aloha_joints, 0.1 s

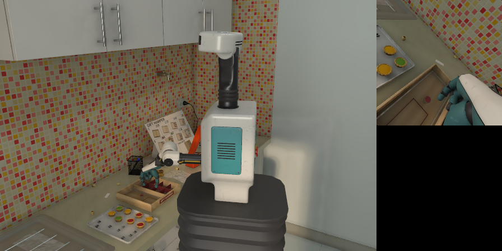R joints -11 39 110 24 -57 23, 414 -405 94, 3 0 -100, 99 -12 3, 35, tips 15 11 124, 15 78 125, 6 44 74, -10 40 66, -21 39 60. Torso joints 438. Base. Camera -94 1020 860, 20 -94 -29, -98 -20 -2
[-0.196, 0.687, 1.913, 0.423, -1.003, 0.397, 0.36, 0.015, 0.011, 0.124, 0.015, 0.078, 0.125, 0.006, 0.044, 0.074, -0.010, 0.040, 0.066, -0.021, 0.039, 0.060, 0.438, 0.000, 0.000, 0.000]

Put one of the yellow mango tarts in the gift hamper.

[-0.054, 0.483, 1.894, 0.384, -1.142, 0.177, 0.31, 0.015, 0.015, 0.124, 0.014, 0.078, 0.125, 0.006, 0.044, 0.075, -0.009, 0.040, 0.066, -0.021, 0.038, 0.060, 0.438, 0.000, 0.000, 0.000]
